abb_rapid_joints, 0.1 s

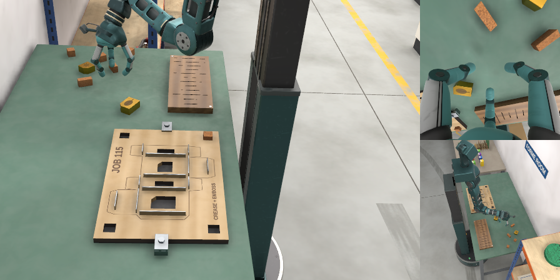R joints 41 3 107 41 -100 108, 364 -156 78, 0 1 -100, -75 -66 -1, 63, tips 0 -40 152, 35 20 153, -34 20 153. Torso joints 839. Base. Camera 171 1274 853, -7 -80 -59, -100 5 6
MoveAbsJ [41.5,2.6,106.9,40.8,-100.5,108.2], vmax, fine, tool0;
g_MoveTo 62.9;
Set_thumb [0.0,-39.8,152.3];
Set_index [34.5,19.9,152.7];
Set_middle [-34.4,19.8,152.6];
Set_torso [839.2];
Set_base [0.0,0.0,0.0];

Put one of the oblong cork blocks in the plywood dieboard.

MoveAbsJ [46.8,10.3,95.9,39.4,-96.0,108.3], vmax, fine, tool0;
g_MoveTo 63.4;
Set_thumb [0.0,-40.3,152.1];
Set_index [34.7,20.3,152.8];
Set_middle [-34.4,20.1,152.5];
Set_base [-0.1,0.0,0.0];
